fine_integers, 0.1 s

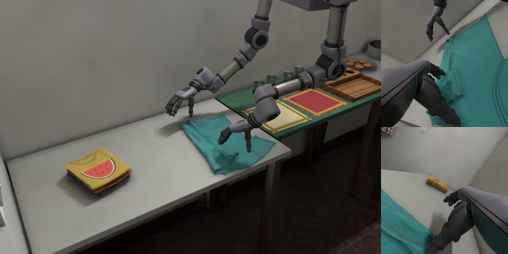R 516 -118 877, 33 27 -91, 87 29 40, 96, tips 15 -12 123, 26 105 124, 5 106 125, -16 106 122, -40 102 103. L 374 188 864, 17 7 -98, -63 77 -5, 96, tips 15 11 123, 26 -105 125, 5 -106 125, -16 -106 122, -40 -102 103. Base. Camera 926 1294 1703, -26 -81 -52, -95 32 -2
51627,-11832,87698,16862,24283,6352,9600,1532,-1152,12326,2591,10531,12448,500,10570,12514,-1606,10574,12195,-3969,10184,10316,37395,18768,86418,-10008,27840,132,9600,1491,1124,12325,2586,-10491,12462,500,-10596,12522,-1609,-10599,12161,-3967,-10176,10333,0,0,0

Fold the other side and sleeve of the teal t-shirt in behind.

51558,-11943,87582,17090,24341,6059,8723,1532,-252,12426,2491,9631,12548,500,9670,12514,-1506,9674,12194,-3869,9584,10616,37703,18520,86314,-10415,27823,161,8238,1491,-176,12425,2486,-9591,12562,500,-9696,12522,-1509,-9699,12161,-3867,-9576,10633,-18,6,-4
